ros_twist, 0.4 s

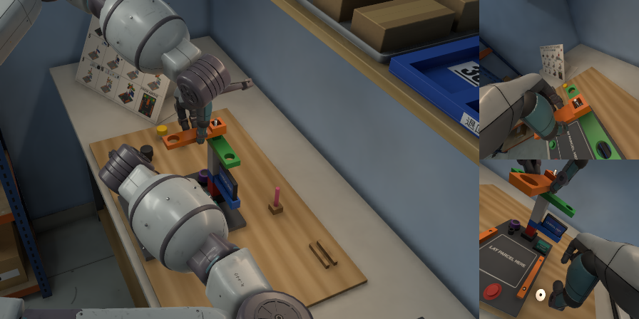R 543 97 146, 0 0 -100, 100 1 0, 28, tips 24 25 133, 24 92 135, 9 54 93. L 641 250 281, 3 4 -100, 1 -100 -4, 32, tips 22 -29 153, 31 -81 155, 6 -82 154. Base. Camera 268 -699 1057, 35 67 -65, 90 -44 3

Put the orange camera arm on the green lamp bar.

right_twist: {linear: {x: 0.000, y: 0.000, z: 0.000}, angular: {x: 0.00, y: 0.00, z: 0.00}}
right_gripper: {position: 0.029}
right_thumb: {thumb_x: 0.000, thumb_y: 0.000, thumb_z: 0.000}
right_index: {index_x: 0.000, index_y: 0.000, index_z: 0.000}
right_middle: {middle_x: 0.000, middle_y: 0.000, middle_z: 0.000}
left_twist: {linear: {x: 0.000, y: 0.000, z: -0.039}, angular: {x: 0.00, y: 0.00, z: 0.00}}
left_gripper: {position: 0.017}
left_thumb: {thumb_x: 0.000, thumb_y: 0.000, thumb_z: 0.000}
left_index: {index_x: 0.000, index_y: 0.000, index_z: 0.000}
left_middle: {middle_x: 0.000, middle_y: 0.000, middle_z: 0.000}
cmd_vel: {linear: {x: 0.000, y: 0.000}, angular: {z: 0.000}}
